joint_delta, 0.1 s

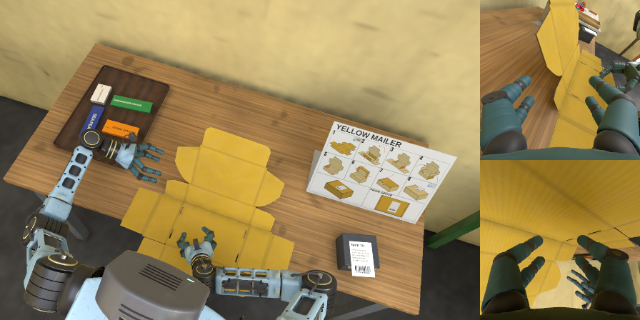R joints 53 28 -107 124 -5 -74 -13, 363 33 865, 65 36 -67, -56 82 -10, 49, tips 18 -32 131, 19 33 131, -19 33 131, -19 -33 131. L joints 24 37 -11 71 103 -85 27, 527 233 939, 16 -90 -41, -89 -31 33, 84, tips 19 50 131, 19 -50 131, -19 -50 131, -19 50 131. Torso joints 742. Base. Camera 20 -93 2085, 48 6 -88, 30 -95 10

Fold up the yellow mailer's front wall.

R556521486539610506390501t500500500i500500500m500500500r500500500 L532519470519459430274501t500500500i500500500m500500501r500500500 B500500500
